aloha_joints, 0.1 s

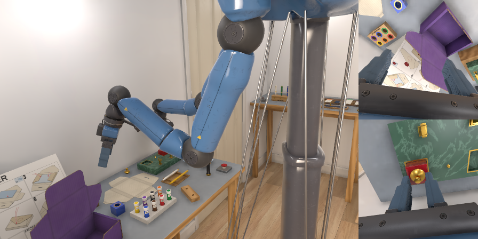R joints 29 27 59 0 -86 -5, 527 -468 93, 0 0 -100, 42 91 0, 28. L joints -15 16 111 -11 -109 28, 549 129 289, 32 10 -94, -30 95 0, 94. Torso joints 817. Base. Camera 63 971 697, 23 -93 -30, -97 -22 -7
[-0.269, 0.273, 1.929, -0.197, -1.903, 0.485, 1.00, 0.514, 0.471, 1.032, -0.001, -1.498, -0.084, 0.29, 0.817, 0.000, 0.000, 0.000]

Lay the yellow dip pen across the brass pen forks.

[-0.268, 0.271, 1.932, -0.195, -1.903, 0.484, 1.00, 0.480, 0.376, 1.231, -0.001, -1.600, -0.216, 0.32, 0.817, 0.000, 0.000, 0.000]
